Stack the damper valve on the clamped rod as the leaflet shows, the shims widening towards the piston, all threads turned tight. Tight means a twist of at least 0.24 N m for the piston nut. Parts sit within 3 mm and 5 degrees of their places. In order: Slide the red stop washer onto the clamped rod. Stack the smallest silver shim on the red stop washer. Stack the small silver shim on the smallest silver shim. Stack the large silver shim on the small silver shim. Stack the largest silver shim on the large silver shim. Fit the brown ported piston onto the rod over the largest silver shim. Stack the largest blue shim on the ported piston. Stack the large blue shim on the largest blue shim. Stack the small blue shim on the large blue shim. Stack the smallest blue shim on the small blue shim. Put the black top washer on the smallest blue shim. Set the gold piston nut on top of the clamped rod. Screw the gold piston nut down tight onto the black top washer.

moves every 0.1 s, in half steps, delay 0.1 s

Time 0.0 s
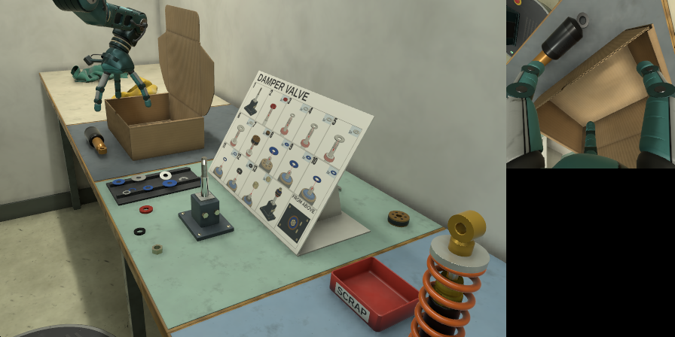C525 R402594570500600500560500580148t500416653i573542653m427542653e395514525

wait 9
R498500504501500499500
R486500521510506493500t500506500i495497500m505497500
R474500537522510488500t500512500i490494500m510494500
R467498538532510484500i490494500m510494500
R466494531539506483500t500509500i491495500m509495500
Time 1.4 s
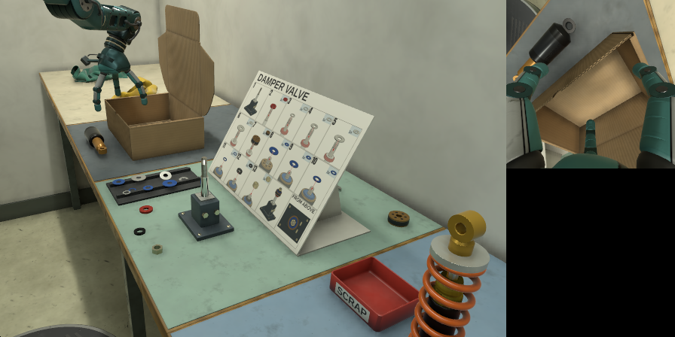C525 R399594576506599510563489576135t500424653i566538653m434538653e392518522

R470492517540500485500t500506500i491495500m509495500
R478488491540490485500t500505500i491495500m509495500
R487484465539480486500t500505500i491495500m509495500
R494484440539470483500t500507500i491495500m509495500
R505482411535460479500t500508500i490495500m510495500
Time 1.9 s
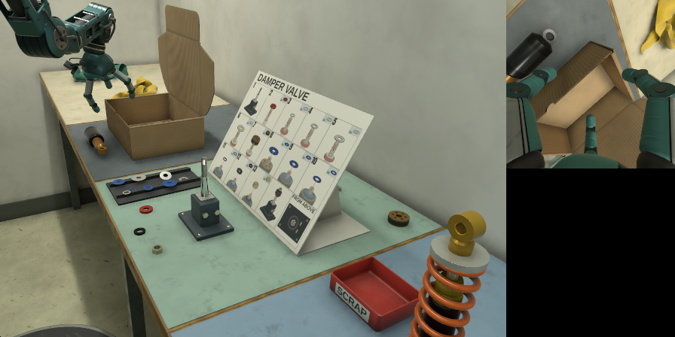C525 R393591575516588544554455571108t500434653i553530653m447530653e383537501

R515484386527452473500t500508500i490494500m510494500
R527490372515450470500t500508500i490494500m510494500
R537498371506450471500t500508499i490494495m510494495
R547504373494452473500t500508499i490494490m510494490
R553510378483456475500t500508500i490494486m510494486
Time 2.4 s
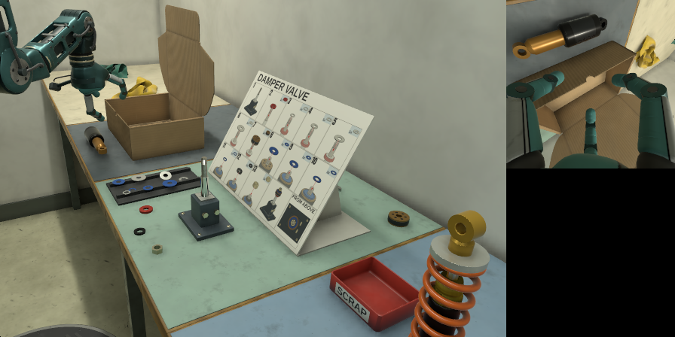C525 R399588546511576564509435576076t500447652i537522651m463522651e377549464

R559516381475458479500t500511496i490494488m510494488
R562518384472460482500t500512492i491495493m509495493
R563518385470462485500t500511489i497498497m503498497
R566516385468464486500t500512488i497499499m502499499
R569516383468466489500t500511491i498499499m502499499
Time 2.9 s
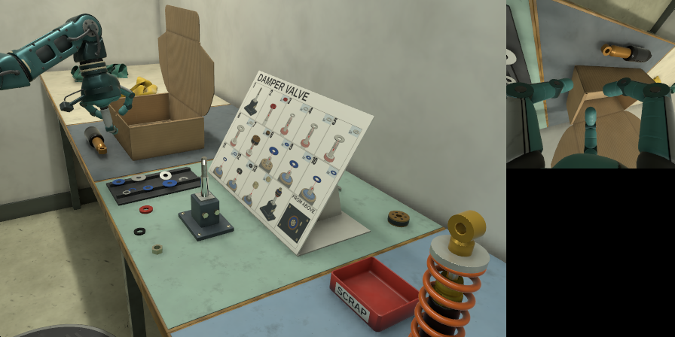C525 R413592514503588548470455584047t500463643i525515637m475515637e369548449

R569516383469466490500t500508497i497498498m503498498
R569514383471466492500t500505502i487492493m513492493
R567514384471466492500t500494502i499500500m501500500
R569514383471466492500t500498498
R570514384469464490500t500502497i505503503m495503503
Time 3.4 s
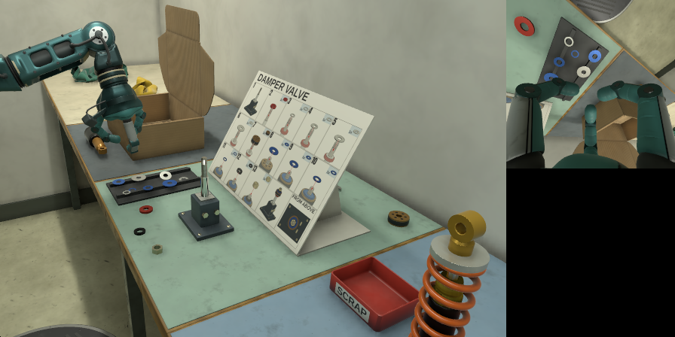C525 R430596484498597525442478578032t500470639i518511634m482511634e364548452

R572516383468464492500t500504498i503502502m497502502
R564516395471466492500
R550512421478474493500
R533506450485484495500
R517504477
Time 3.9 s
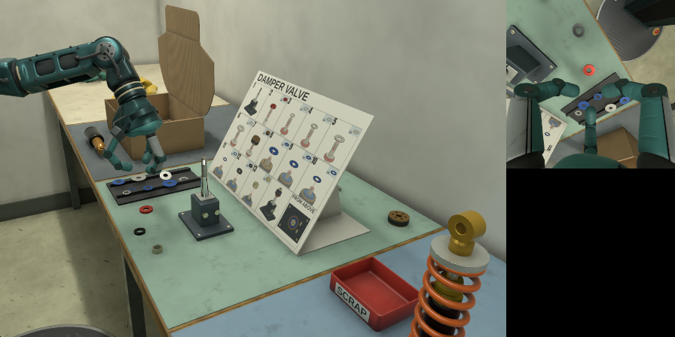C525 R445599458499600503421498561037t500473637i523513637m477513637e366548457

hold
hold
hold
hold
R498520504500502500500
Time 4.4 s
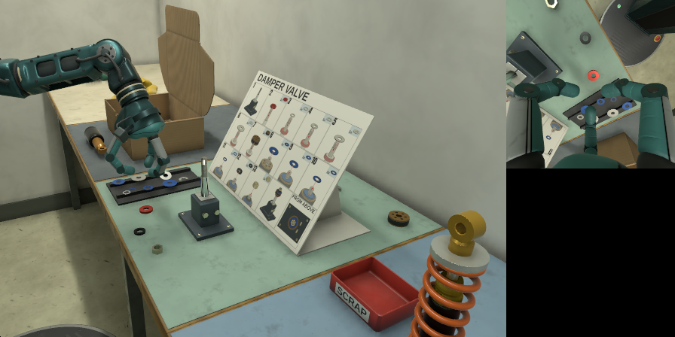C525 R446600456500600500420500560037t500473637i523513637m477513637e367548458

R497542508500504500500
R494562511499508501500
R494570511500512500500
R494566508500510500500
R495556507500506500500
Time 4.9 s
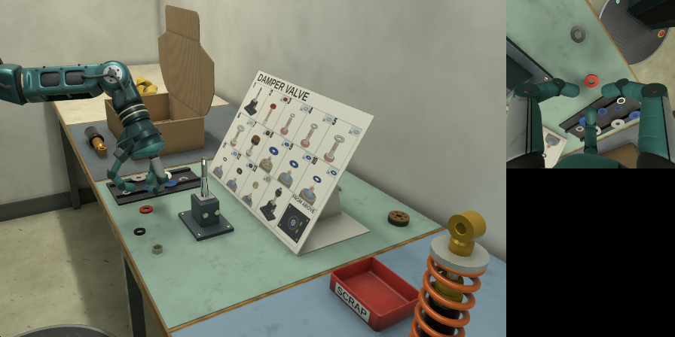C525 R445613458500600500424500565037t500473637i523513637m477513637e367548457

R498542504
R499528501
R499514499
hold
R500500500
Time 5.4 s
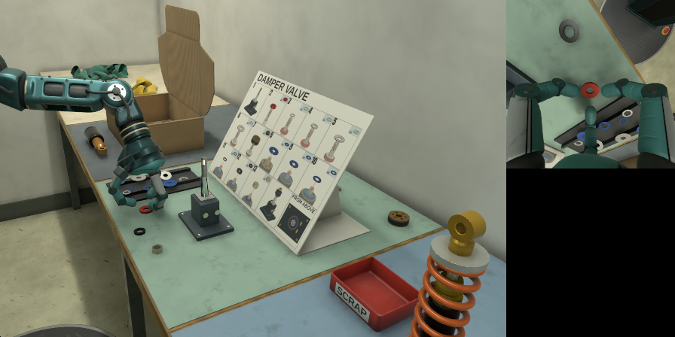C525 R444621459500600500425500567037t500473637i523513637m477513637e368548457

hold
R500502500
R500512500499502499500
R500522500
R500522500
R500516500
R500508500
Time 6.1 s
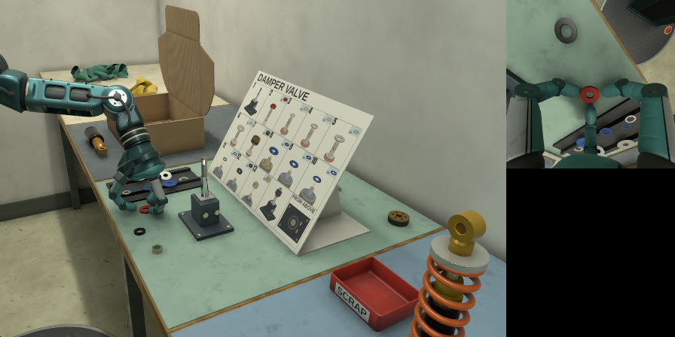C525 R444625459500600499426500567037t500473637i523513637m477513637e369548457

hold
Rt500504500i498499500m502499500
Rt500506500i496497500m504498500
hold
Rt500504500i496498500m504498500
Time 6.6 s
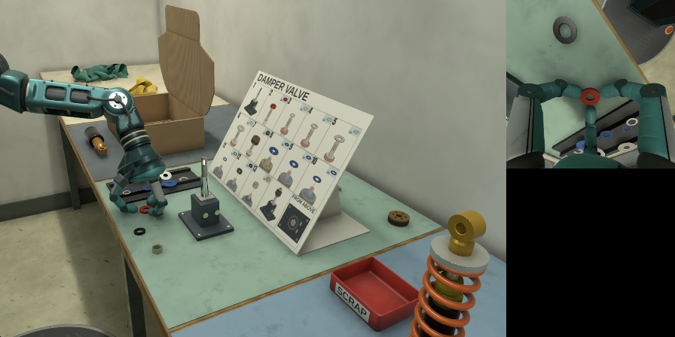C525 R444625459500600499426501567031t500477637i521512636m479512636e369548457

Rt500503500i496498500m504498500
Rt500503500i496498500m504498500
Rt500499499i499499499m501500499
Rt500500498i497498497m503498497
Rt500501498i496498497m504498497
Rt500503499
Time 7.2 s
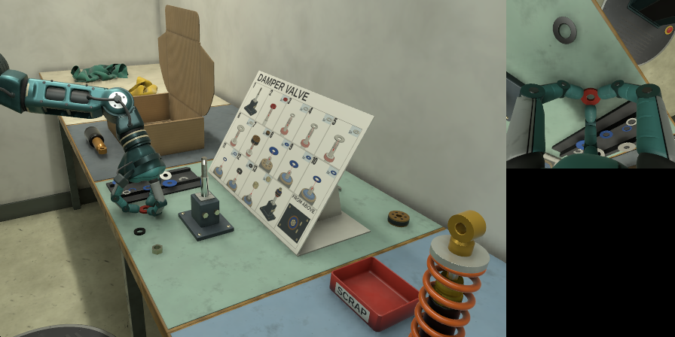C525 R444625459500600499426501567025t500479636i518510636m482511636e369548457

hold
hold
R500494500
R500484500
R501474499
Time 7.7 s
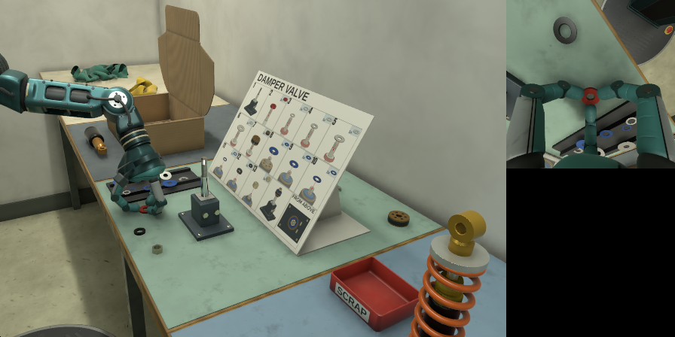C525 R444625459500600499426501567024t500480636i517510635m482510635e369548457

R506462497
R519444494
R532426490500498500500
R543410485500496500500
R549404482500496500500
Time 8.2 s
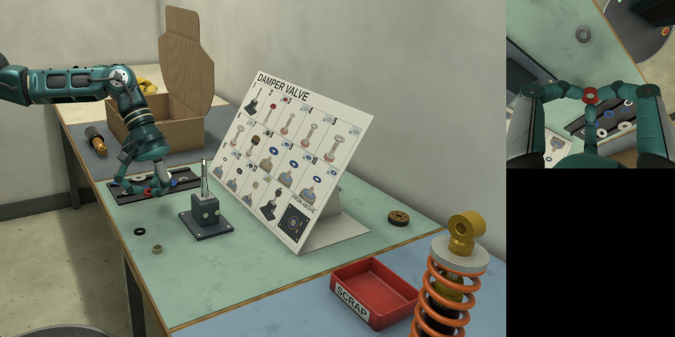C525 R449611457500600499425501567024t500480636i517510635m482510635e370548458

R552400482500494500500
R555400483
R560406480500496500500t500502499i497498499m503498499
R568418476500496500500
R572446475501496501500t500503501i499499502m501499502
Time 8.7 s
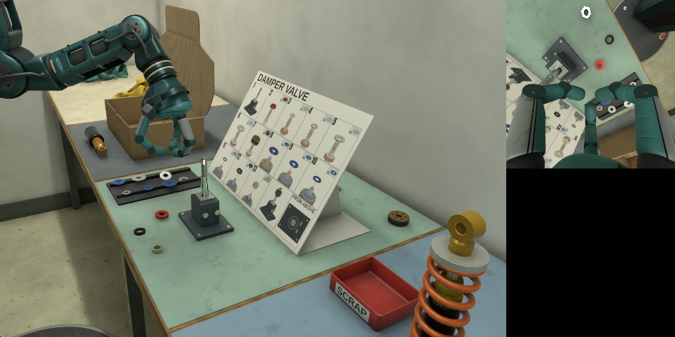C525 R463585452501600500423501563017t500482635i514508634m486508634e384548459

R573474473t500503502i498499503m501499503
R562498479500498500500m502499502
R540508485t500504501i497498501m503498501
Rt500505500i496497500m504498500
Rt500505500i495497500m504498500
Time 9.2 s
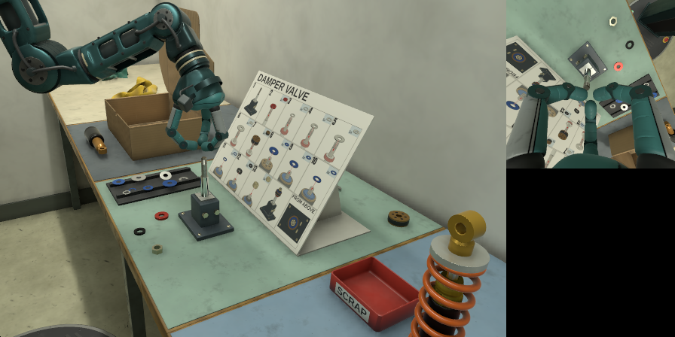C525 R478581447500600500421500562010t500487637i511506637m488507636e401545459

Rt500505500i495497500m504498500
R500500500500500500500t500505500i495497500m504498500
R496498501t500495500i505503500m496502500
R483492505t500488499i511506499m490505500
R464498508500504500500t500483499i515509499m486508500
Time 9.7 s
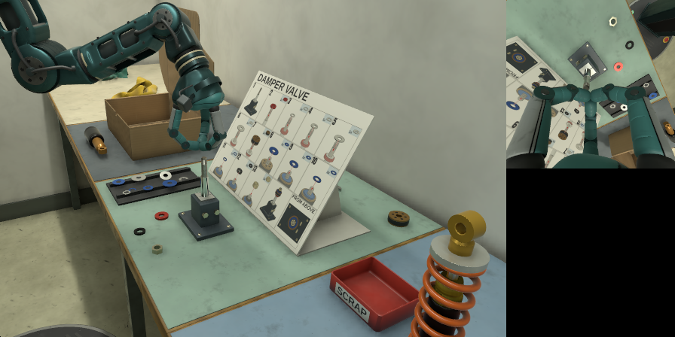C525 R477581447500600500421500562004t500489637i508505637m491505637e401545458

R444522513500506500500t500486500i513507500m488507500
R436550516500508500500t500492500
R438572516500510500500
R447586513500510500500
R453590511500510500500
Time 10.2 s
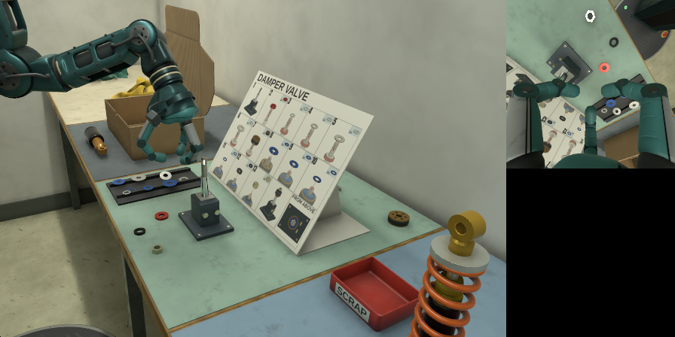C525 R463592450501600500426500567037t500473636i523513637m477513636e387548459

R458590511500510500500
R467586508500510500500
R477580505500508500500
R487566504
R494552503500502500500
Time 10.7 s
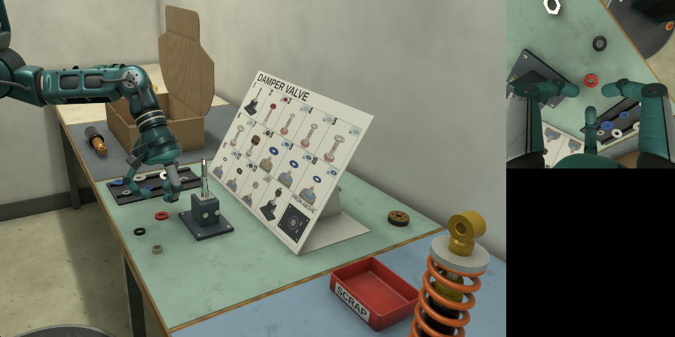C525 R454614452500600500431500573037t500473636i523513637m477513637e377549459

R499538501
R500524500
R500510500
hold
hold
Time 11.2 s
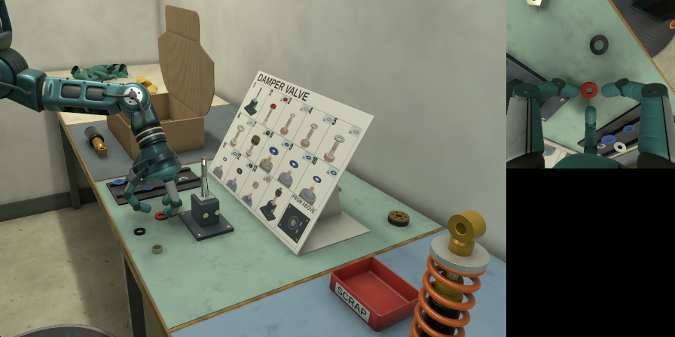C525 R454621453500600500432500573037t500473636i523513637m477513637e378549459

R501512499
R503524497500502500500
R503524497
R501516499
hold
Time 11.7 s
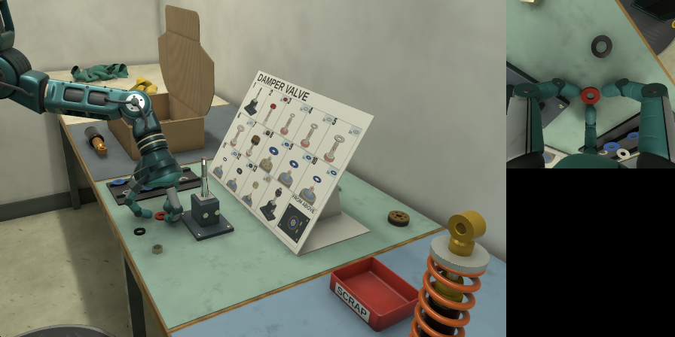C525 R454625452500600500432500574037t500473636i523513637m477513637e379549459

hold
Rt500504500i498499500m502499500
Rt500506500i496498500m504498500
hold
Rt500504500i496498500m504498500
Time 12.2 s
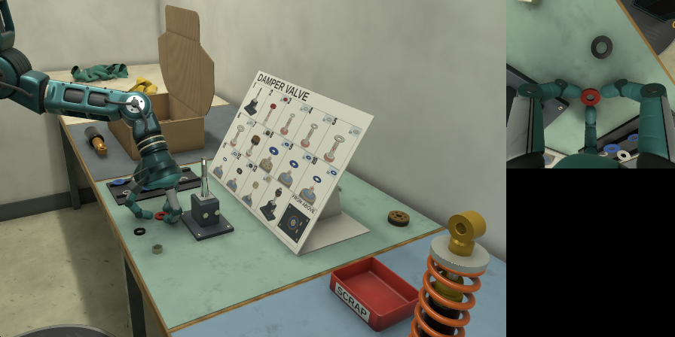C525 R454625452500600500432500574031t500477636i521512636m479512636e379549459

Ri496498500m504498500
Rt500503500i496498500m504498500
Rt500499500i499500500m501499500
Rt500501499i497498498m503498498
Rt500501498i496498497m504498497
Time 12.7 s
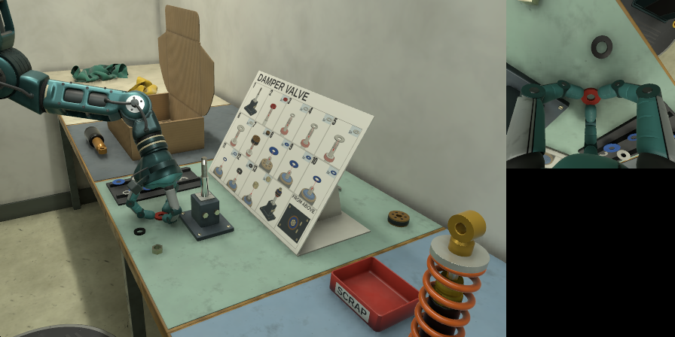C525 R454625452500600500432500574026t500479637i518511637m481511637e379549459

Rt500503498i495497497m505497497
hold
hold
R500494500
R500486500
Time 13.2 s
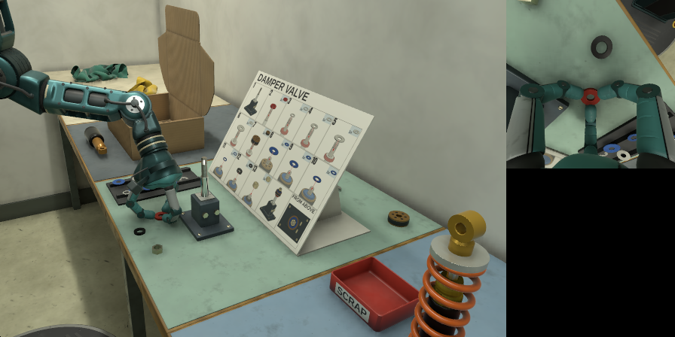C525 R454625452500600500432500574024t500479636i518510636m482510636e379549459

R500478500i497498498
R500468500
R500448500500498500500
R504428499500494500500
R513412496501492501500
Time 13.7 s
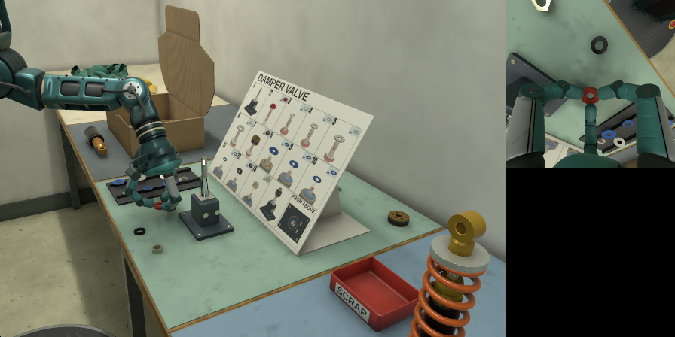C525 R454616452500600500432500573024t500479636i517510636m483510636e377549459

R523404495500492503500
R537402493499490501500
R549406491500488500500
R556412487500488500500
R562420484500490500500i497497499m503497499
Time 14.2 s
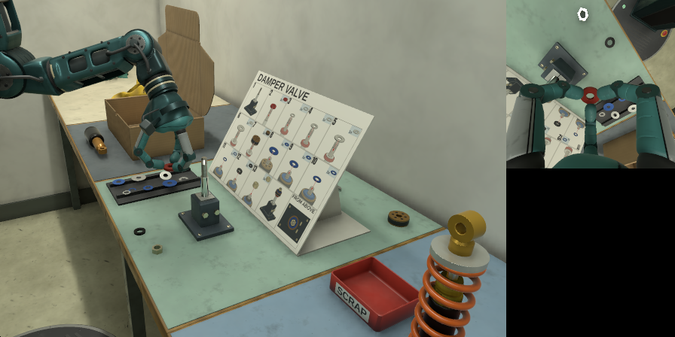C525 R463592450500600500425500566024t500479636i517510636m483510636e383548459

R563440486500492500500i497497499m503497499
R560462486500494500500i497497498m503497498
R550490489i497497498m503497498
R539508492500498500500i498497498m503497498
R520518495i498497498m503497498
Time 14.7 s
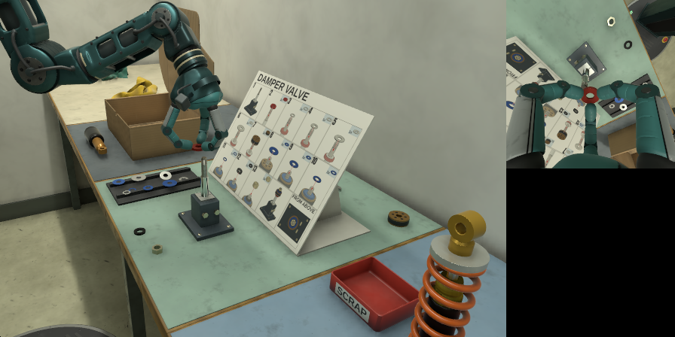C525 R477581447500600500422500562023t500479636i517510636m483510636e400545459

R507518499i498497498m503497498
Ri498497498m503497498
R499504501t500503499i498497498m503497498
Ri498497498m502497498
Ri498497498m502496498
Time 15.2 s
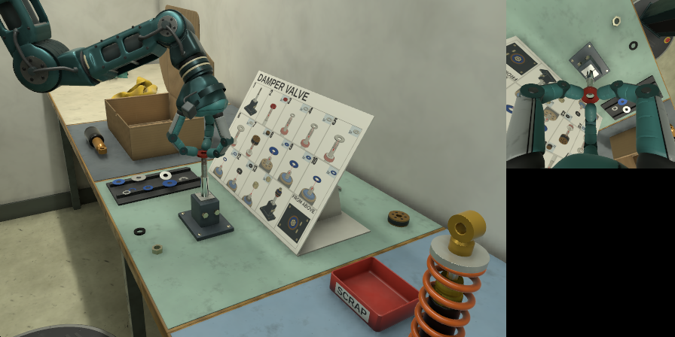C525 R479584447500600500421500562023t500479636i517510636m483510636e402545458

Ri498497498m502496497
R500502500t500503498i498497498m502496498
R499504499i498497498m502496498
R499510499i498497498m502496498
R500516500i498497498m502496498
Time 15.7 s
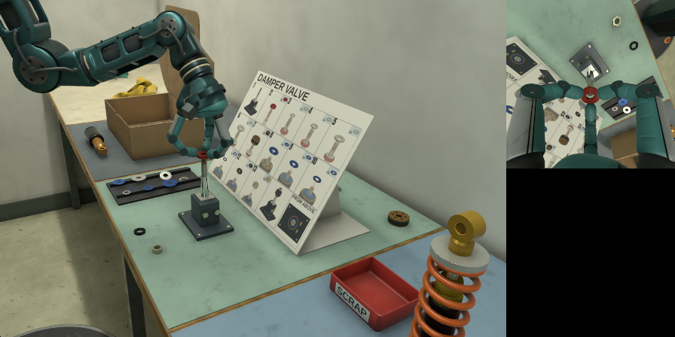C525 R479585446500600500421500562023t500480636i517510636m483510636e402545458

R500526500i498497498m502496498
R500536500i498497498m502496498
R500540500i498496498m502496498
R500538500i498496498m502496498
R499528499i498496498m502496498
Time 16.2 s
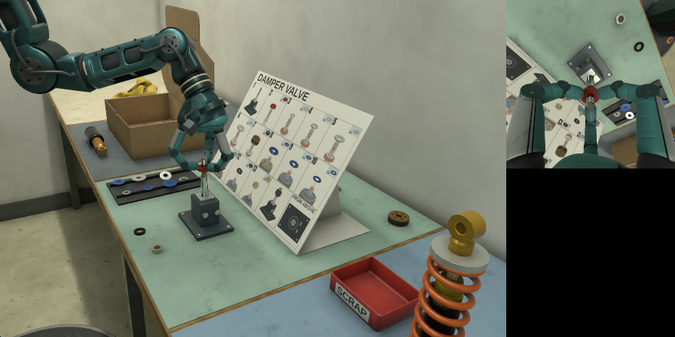C525 R479593446500600500421500562023t500480636i517510636m483510636e400545458

R500514500i499497499m502497499
R500504500t500501500i500499500m501499500
Rt500499500i501500500m499500500
Rt500498500i501501500m499501500
Rt500497500i502501500m498501500
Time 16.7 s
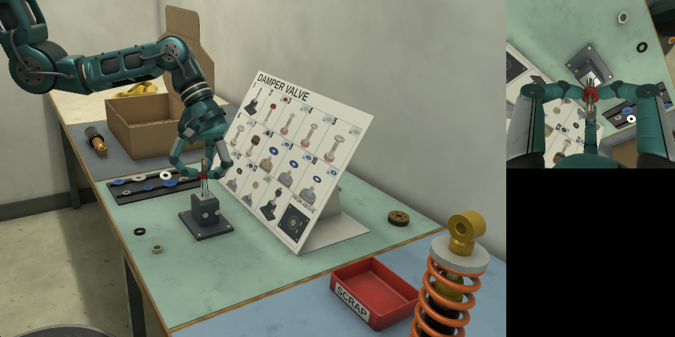C525 R479596446500600500421500562024t500479636i517510636m483510636e400545458

Rt500495500i505503500m495503500
hold
hold
hold
hold
hold
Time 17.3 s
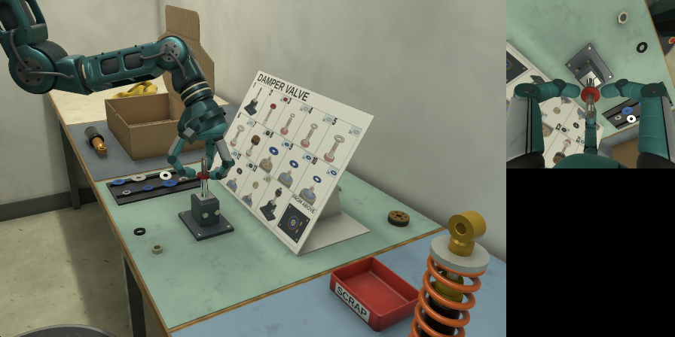C525 R479596446500600500421500562035t500474636i522513636m477513636e400545458

hold
R500478500
R499452501t500503500i498499500m502499500
R490426507500506500500t500504499i496498498m504498498
R472424514500510500500t500511495i487492492m513492492
R445462529500514500500t500501499i498499499m502499499
